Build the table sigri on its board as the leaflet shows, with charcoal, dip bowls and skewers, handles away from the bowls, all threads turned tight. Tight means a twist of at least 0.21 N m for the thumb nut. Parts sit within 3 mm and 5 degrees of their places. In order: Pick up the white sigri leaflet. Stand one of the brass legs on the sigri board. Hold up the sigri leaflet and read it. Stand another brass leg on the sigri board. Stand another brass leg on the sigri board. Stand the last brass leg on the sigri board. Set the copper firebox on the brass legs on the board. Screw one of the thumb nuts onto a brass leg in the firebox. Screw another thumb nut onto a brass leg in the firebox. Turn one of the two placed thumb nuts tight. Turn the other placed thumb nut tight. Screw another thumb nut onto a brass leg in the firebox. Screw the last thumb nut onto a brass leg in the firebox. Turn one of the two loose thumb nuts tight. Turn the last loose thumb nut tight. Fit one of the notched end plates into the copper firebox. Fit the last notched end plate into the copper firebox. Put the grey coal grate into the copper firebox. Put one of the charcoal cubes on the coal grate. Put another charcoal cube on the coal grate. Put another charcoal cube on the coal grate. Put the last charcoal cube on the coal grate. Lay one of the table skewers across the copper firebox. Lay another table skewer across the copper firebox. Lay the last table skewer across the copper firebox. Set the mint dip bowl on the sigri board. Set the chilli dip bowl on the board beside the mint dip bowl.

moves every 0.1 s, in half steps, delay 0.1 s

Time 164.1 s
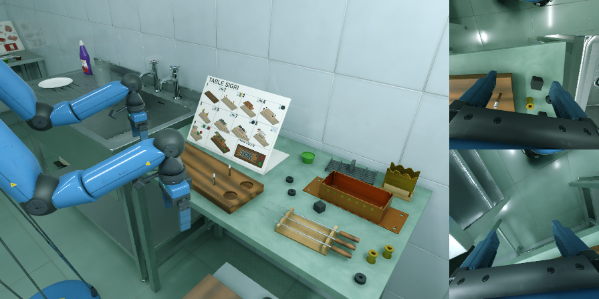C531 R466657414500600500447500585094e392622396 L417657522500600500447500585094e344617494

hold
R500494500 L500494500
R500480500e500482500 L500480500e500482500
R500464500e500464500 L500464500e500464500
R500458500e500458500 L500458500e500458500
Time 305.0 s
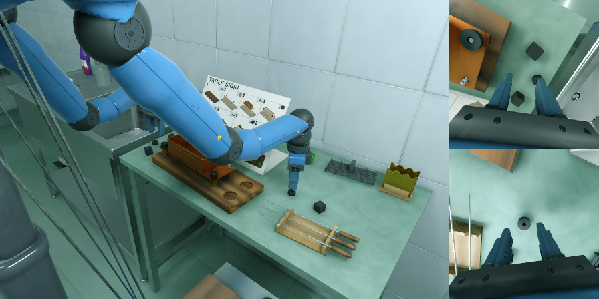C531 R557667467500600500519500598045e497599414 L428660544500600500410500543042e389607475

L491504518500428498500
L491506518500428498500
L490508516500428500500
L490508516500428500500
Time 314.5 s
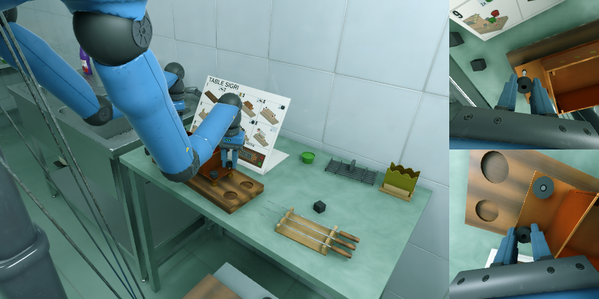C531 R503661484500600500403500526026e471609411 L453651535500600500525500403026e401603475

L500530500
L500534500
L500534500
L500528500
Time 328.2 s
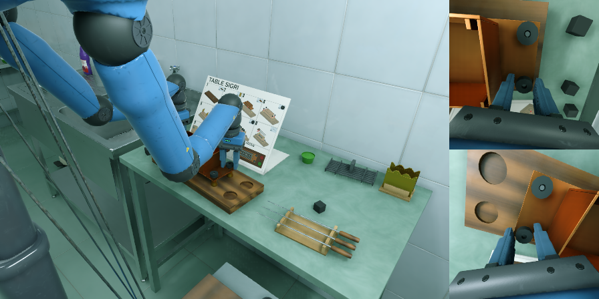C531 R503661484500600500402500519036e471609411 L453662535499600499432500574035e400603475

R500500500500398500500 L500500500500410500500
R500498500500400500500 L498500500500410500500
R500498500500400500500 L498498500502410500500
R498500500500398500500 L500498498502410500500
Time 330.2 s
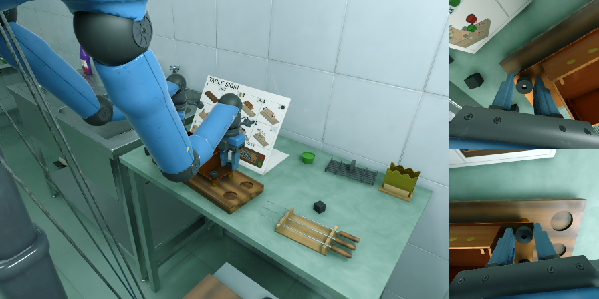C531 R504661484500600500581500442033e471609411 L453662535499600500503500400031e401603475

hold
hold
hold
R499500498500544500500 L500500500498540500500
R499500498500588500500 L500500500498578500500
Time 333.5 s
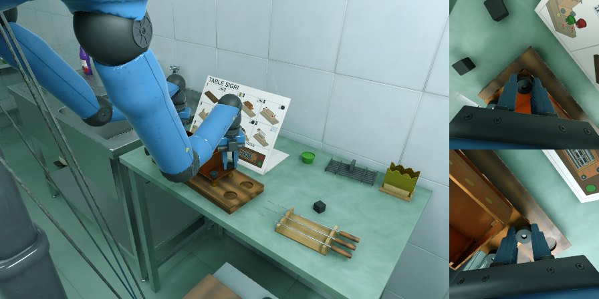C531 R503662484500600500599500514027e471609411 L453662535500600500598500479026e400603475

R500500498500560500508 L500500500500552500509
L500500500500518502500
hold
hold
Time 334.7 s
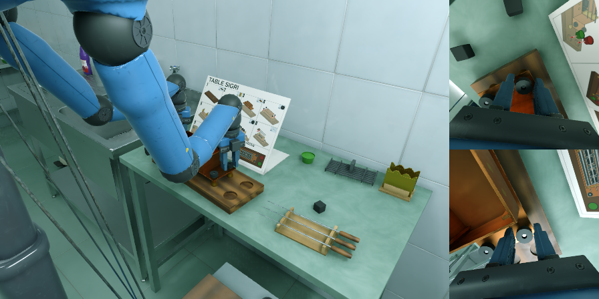C531 R503662484500600500583500556035e471609411 L453662535499600500598501520035e401603475

R500498500500400500500 L500500500500410500500
R500498500500400500500 L500500500500408500500
R500500500500398500500 L500500500500408500500
R500500500498398500500 L498498500502410500500
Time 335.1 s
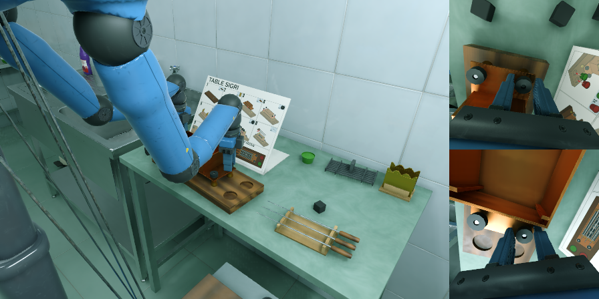C531 R503662484500600500519500598035e471609411 L453662535499600499562501579035e401603475

R500500500498398500500 L498498500502410500500
R500498500500398502500 L500500498500410500500
R500498500500400502500 L500500500500408500500
R500500500500400500500 L500500500500408500500
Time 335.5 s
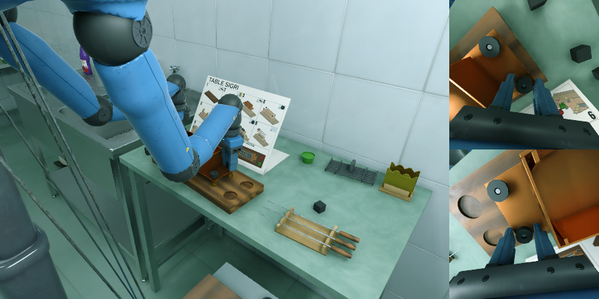C531 R504662484500600500444500583035e472609411 L453662535499600500496500600035e400603475

R498500500500398500500 L500500500500410500500
R499500498500398500500 L500498500500410500500
R500498498500400500500 L500498500500410500500
R500500500500400500500 L500500500500410500500
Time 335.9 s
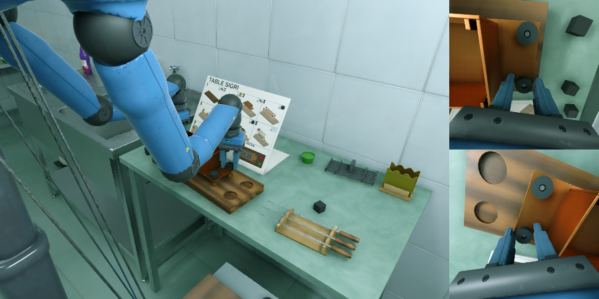C531 R503662484500600500402500519035e471609411 L453662535499600499433500574035e401603475

R500500500500398500500 L500500500502410500500
R500500500500398500500 L500498500502408500500
R500498500500398500500 L500498498500408500500
R500498500500400500500 L498500500500410500500
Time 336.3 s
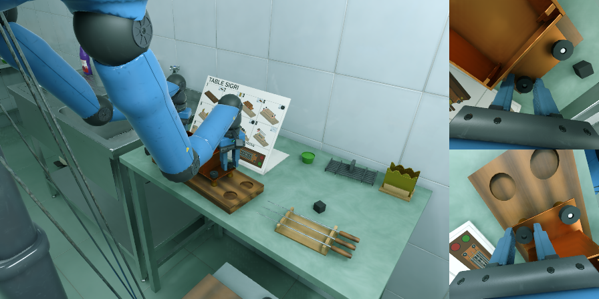C531 R503662484500600500417500444035e471609411 L453662535499600500401499512035e401603475

R500500500500400500500 L498500500500410500500
R498500500500398500500 L500500500500410500500
R498498500500398500500 L500500500502408500500
R500500500500398500500 L500498500502408500500
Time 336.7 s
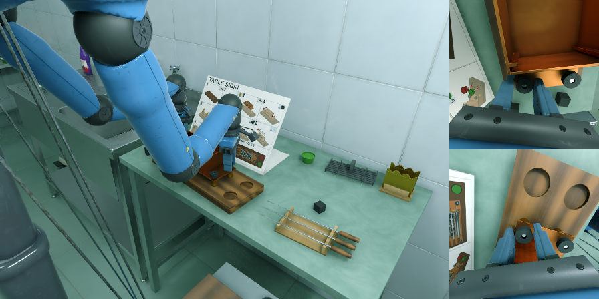C531 R503662484500600500481500402035e471609411 L453662535499600499416499446035e401603476

R500500498500400500500 L500498498500410500500
R500498498500400500500 L500500500500410500500
R500500500500398500500 L500500500502410500500
R500500500500406500500 L500498500502416500500
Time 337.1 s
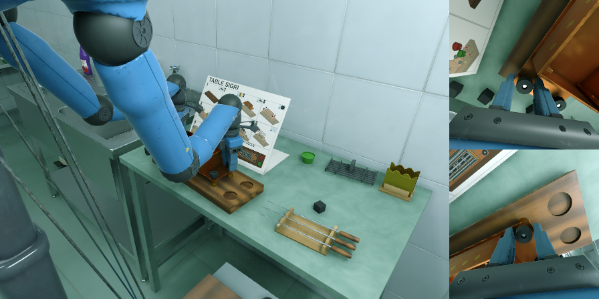C531 R503662484500600500555500417035e471609411 L453662535499600499471499404035e401603476

R500500500500442500500 L500500500500448500500
L500500500
L500498500500498498500
R500498500500500500480 L500498498500500498480
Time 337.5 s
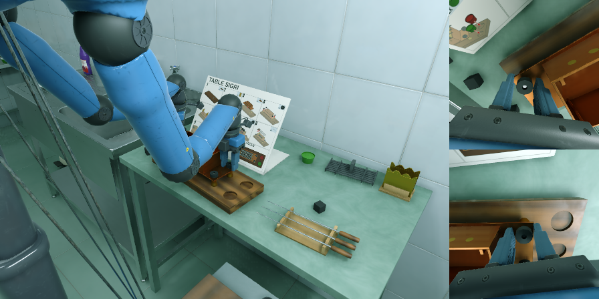C531 R503662484500600500581500441035e471609411 L453662535499600499503499400035e401603476

L499500498500500500500
hold
L500500500
hold
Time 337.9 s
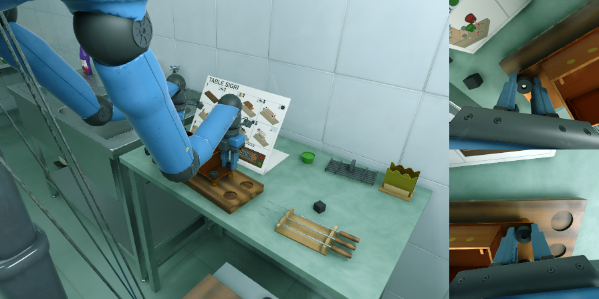C531 R503662484500600500581500442027e471609411 L453662535500600499503499400027e400603475

hold
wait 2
R500500500500544500500 L500500502500540500500
R500500500500588500500 L500500502500578500500
R500500500500600500500 L500500502500590500500
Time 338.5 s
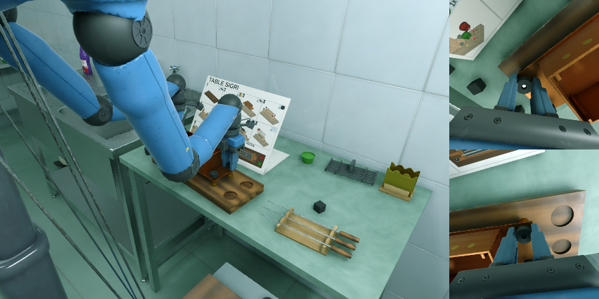C531 R503662484500600500565500424027e471609411 L453662535499600499482499402027e400603475

R500500500500600500500 L500500502500592500500
R500500500500602500500 L500500502500592500500
R500500500500602500500 L500500502500592500500
R500500500500600500500 L500500502500592500500
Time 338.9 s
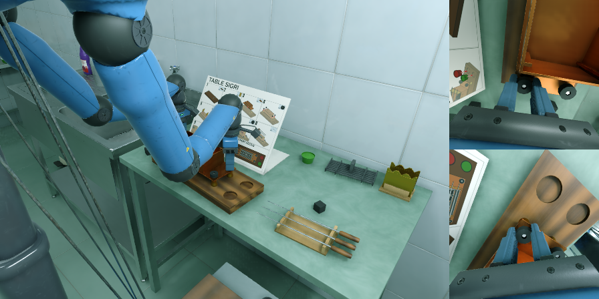C531 R503662484500600500493500400027e472609411 L453662535499600500423499436027e400603475

R500500500500600500500 L500500502498592500500
R500500500500602500500 L500500502498592500500
R500500500500602500500 L500500502500592500500
R500500500500602500500 L501500502500592500500
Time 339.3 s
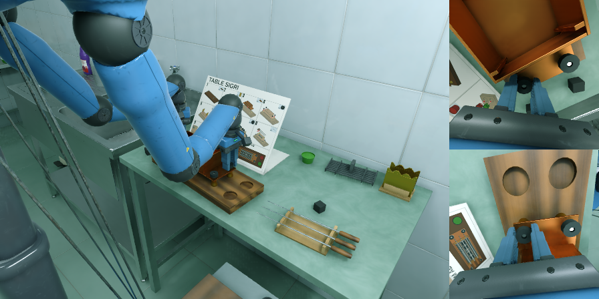C531 R503662484500600500425500434027e472609411 L453662535500600499400500501027e400603475

R500500500500602498500 L501500502500592500500
R500500500500602500500 L501500502500594500500
R500500500500600500500 L501500502500594500500
R500500500498600500500 L501500502500592500500
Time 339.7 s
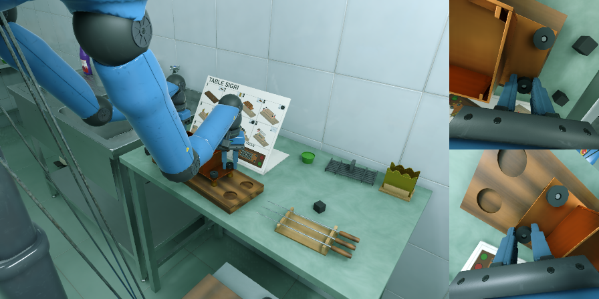C531 R503662484500600500400500507027e472609411 L453662535499600500424500566027e400603475

R500500500498602500500 L501500502500592500500
R500500500500602500500 L501500502498592500500
R500500500498602500500 L502500500498592500500
R500500500498602500500 L502500500500592500500
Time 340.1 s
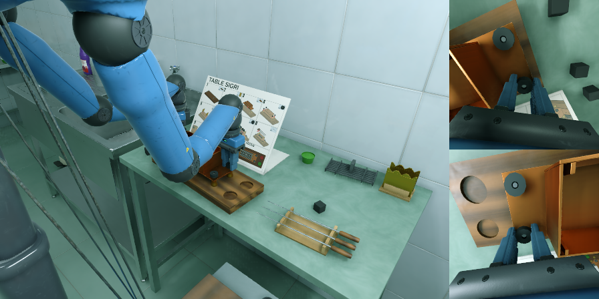C531 R503662484500600500434500575027e472609411 L453662535499600500485500599027e400603475

R500500500498602500500 L502500500500592500500
R500500500498600500500 L502500500498592500500
R500500500498600500500 L502500500498592500500
R500500500498602500500 L502500500498594500500
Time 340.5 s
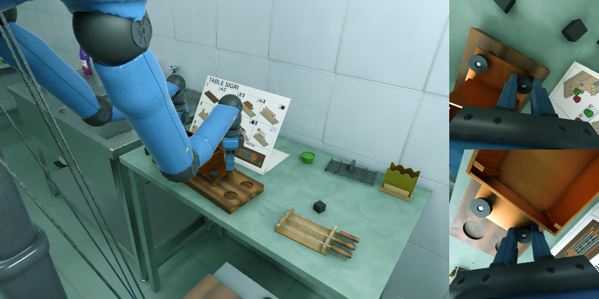C531 R503662484500600500506500600027e472609411 L453662535499600500552500586027e400603475

R500500500498602500500 L502500500498594500500
R500500500498602500500 L502500500498592500500
R500500500498602500500 L502500500498592501500
R500500500498600500500 L500500500498592501500
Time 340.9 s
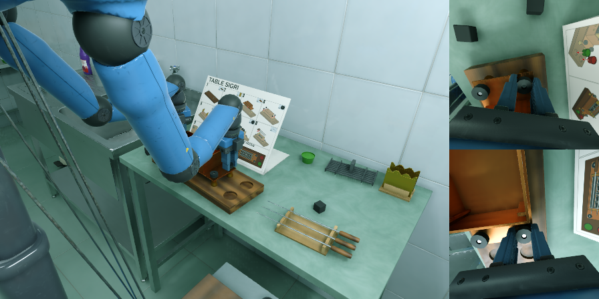C531 R503662484500600500575500566027e471609411 L453662535500600500595500531027e400603475

R500500500500600500500 L500500500498592500500
R500500500500602500500 L500500500500592500500
R500500500500594500510 L500500500500584502510
R500500500500558500508 L500500500500552502509
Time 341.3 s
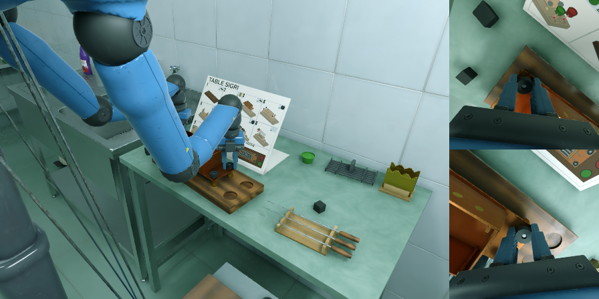C531 R503662484500600500600500495027e471609411 L453662535500600500593500463027e400603475

R500500500500520500500 L500500500500518500500
hold
hold
hold
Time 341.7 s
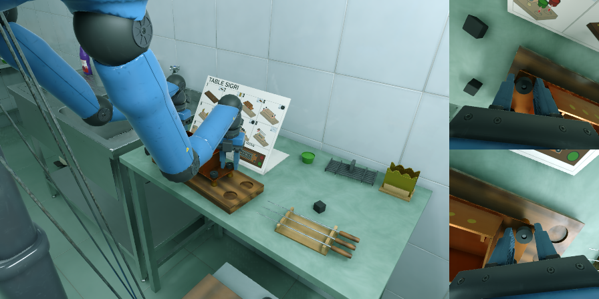C531 R504662484500600500597500478035e471609411 L453662535500600499586500449036e400603475

R499498498500492500500 L500498500500494500500
R499498498500456500500 L500498500500460500500
R500500500500418500500 L500500500500426500500
R500500500500402500500 L500500500500412500500
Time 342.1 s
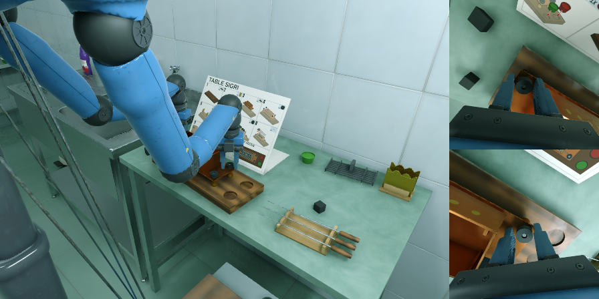C531 R503662484500600500600500502035e471609411 L453662535500600499595500468036e400603475

R500500500500400500500 L500498500500410500500
R500500500500400502500 L500498500502410500500
R500500500500398502500 L500500500502410500500
R500498500500398500500 L500500498500408500500
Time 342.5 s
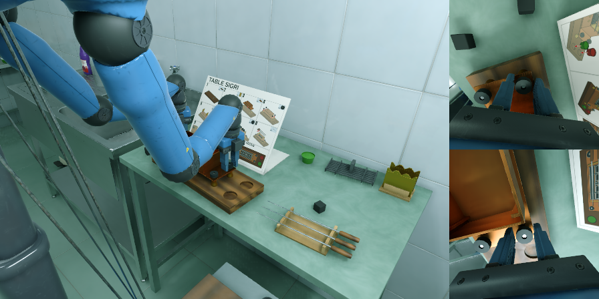C531 R503662484500600500570500571035e471609411 L453662535500600500593500536036e400603475

R500498500500398500500 L499500498500408500500
R500500500500398500500 L498500500500410500500
R500500500500400500500 L500500500500410500500
R499500498500400500500 L500498500500410500500
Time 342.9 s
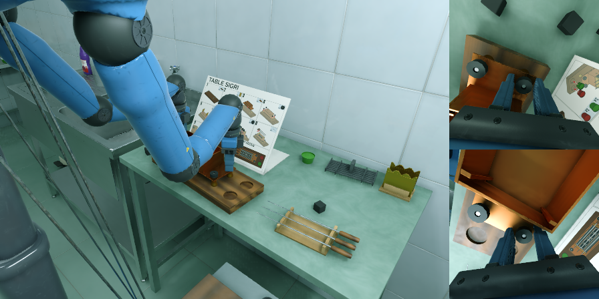C531 R503662484500600500499500600035e471609411 L453662535500600500547501588036e400603475

R500498498500400500500 L500498500500410500500
R500498500500398500500 L500500500500408500500
R500500500500398500500 L500500500500408500500
R500500500500400500500 L500500500500410500500
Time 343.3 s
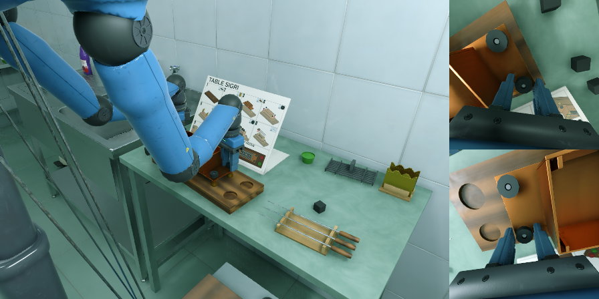C531 R503662484500600500429500570035e471609411 L453662535500600500478500598036e400603475

R500500500500400500500 L500498500500410500500
R500500500500398500500 L500498500500410500500
R500500500500398500500 L500500498500410500500
R500498500500400500500 L500500498500410500500
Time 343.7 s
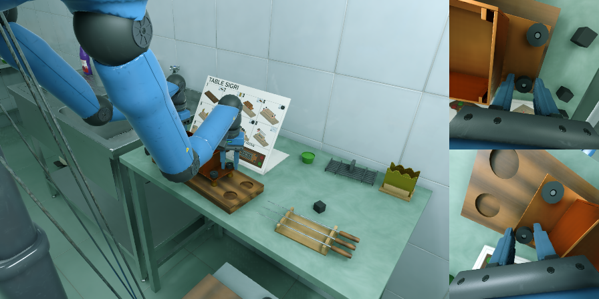C531 R504662484500600500400500500035e471609411 L453662535500600499421500561036e400603475

R498498500500400500500 L500500500500408500500
R498498500500398500500 L500498500500408500500
R500500500500398500500 L498498500502410500500
R500500500500398500500 L498500500502410500500
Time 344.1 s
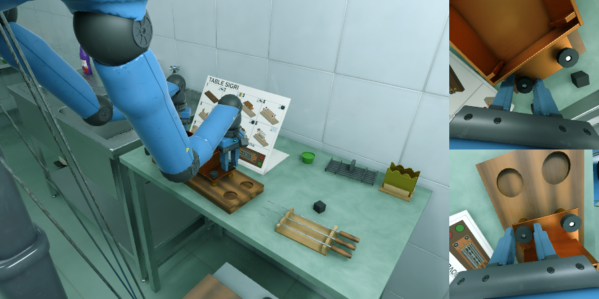C531 R503662484500600500429500429035e471609411 L453662535500600499400500495036e400603475

R500500498500398500500 L500500500500410500500
R500500498500400500500 L500500500500410500500
R500500500500400500500 L500500500500408500500
R500498500500398500500 L500500498500408500500
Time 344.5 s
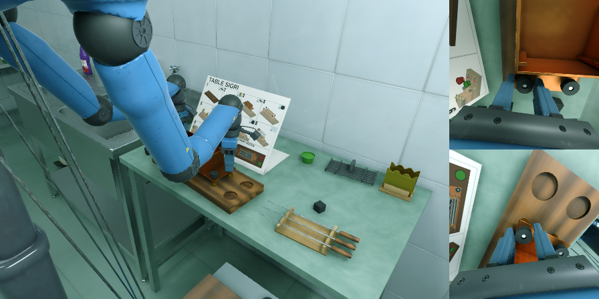C531 R503662484500600500500500400035e471609411 L453662535499600500427499432036e400603475

R500498500500398500500 L500498500500410500500
R500500500500400500500 L500498500500410500500
R498500500500406500500 L500498500502416500500
R498498500500442500500 L500500500502448500500
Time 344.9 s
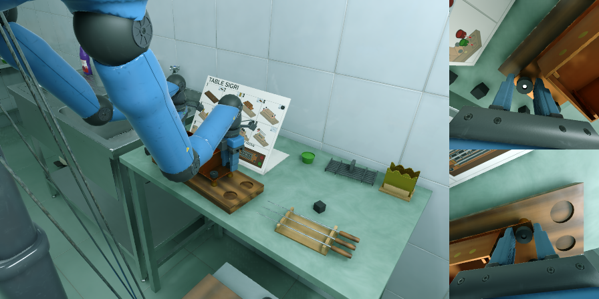C531 R503662484500600500570500429035e472609411 L453662535499600499488499401036e401603476

hold
R500500500500498500500
R500500500500500500480 L498498500500500500480
hold
L500500500
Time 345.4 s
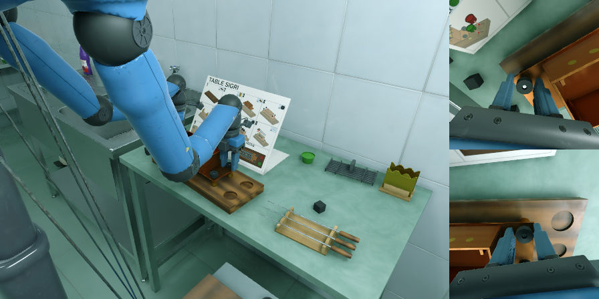C531 R503662484500600499581500442035e471609411 L453662535499600500503500400036e400603475

hold
hold
hold
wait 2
R500500500502544500500 L500500500500540500500
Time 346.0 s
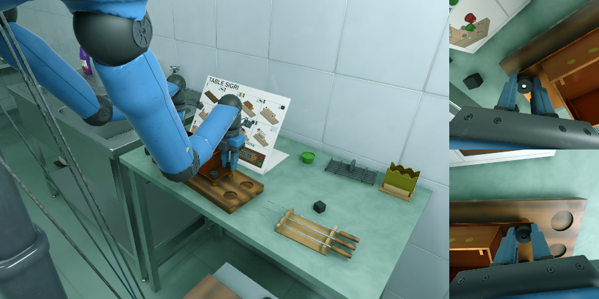C531 R503662484500600499581499441026e471609411 L453662535499600499503499400027e400603475

R500500500502588500500 L500500500500578500500
R500500500500600500500 L500500500500590500500
R500500500500600500500 L500500500498590500500
R500500500500602500500 L500500500498592500500
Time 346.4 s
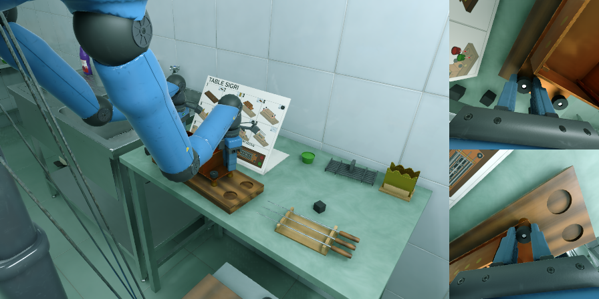C531 R503662484500600499532500405026e471609411 L453662535499600500450499414027e400603475

R500500500500602500500 L500500502498592500500
R500500500500600498500 L500500502498590500500
R500500500500600498500 L500500502498590500500
R500500498500602500500 L500500502498590500500
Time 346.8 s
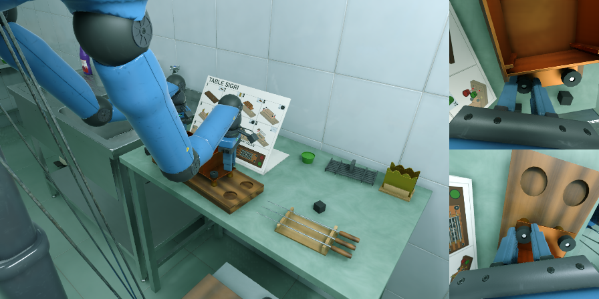C531 R503662484500600500456500410026e472609411 L453662535500600500406500467027e400603475

R500500498500602500500 L500500502500592500500
R500500498500602498500 L500500502500592500500
R500500498500602500500 L500500502500590500500
R500500498500602500500 L500500502500590500500
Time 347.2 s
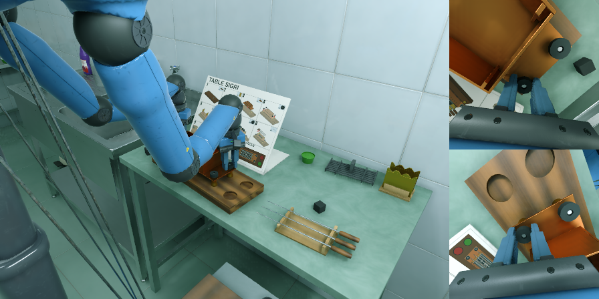C531 R503662484499600500405500468026e472609411 L453662535500600499407500536027e400603475

R500500498498600500500 L500500502500590500500
R500500498498600500500 L501500502500590500500
R500500498498602500500 L502500500500592500500
R499500498498602500500 L502500500500592500500
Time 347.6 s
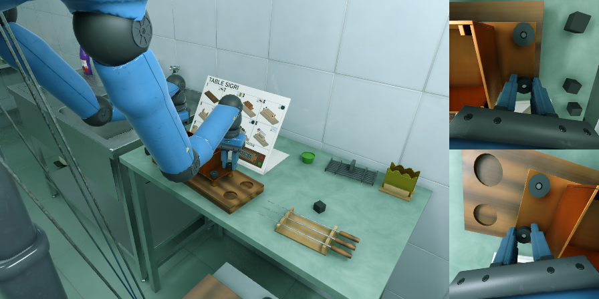C531 R503662484500600500410500544026e472609411 L453662535500600500452500588027e400603475

R499500498498602500500 L500500500500590500500
R498500500498600500500 L500500500500590500500
R498500500498600500500 L500500500500590500500
R498500500498602500500 L502500500498592501500
